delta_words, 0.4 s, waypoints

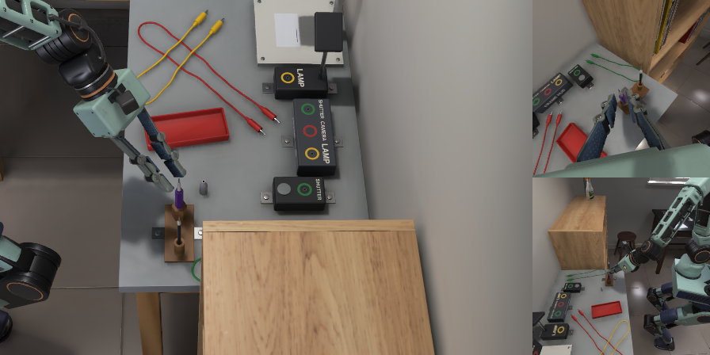R -62 1234 760, 57 74 -36, -53 0 -85, 23. Camera 1356, 7 85 52, 100 -8 0

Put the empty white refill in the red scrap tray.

R right 7 down 5 near 5 tipaway 0
